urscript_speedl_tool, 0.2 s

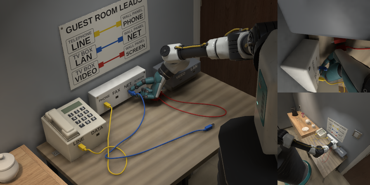R -91 1018 1456, -99 9 -14, 10 99 -10, 0, tips 15 37 124, 16 58 125, 7 45 63, -10 43 56, -22 42 51. Base. Camera 1070, -4 57 82, 100 7 0

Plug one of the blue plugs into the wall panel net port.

speedl(in_tool([-0.016, 0.006, -0.010, 0.00, 0.00, 0.00]), a=5)
rq_move(255)
set_thumb([-0.012, -0.090, 0.040])
set_index([-0.020, 0.089, 0.047])
set_middle([0.000, 0.000, 0.000])
set_ring([0.000, 0.000, 0.000])
set_little([0.000, 0.000, 0.000])
set_base([0.000, 0.000, 0.00])
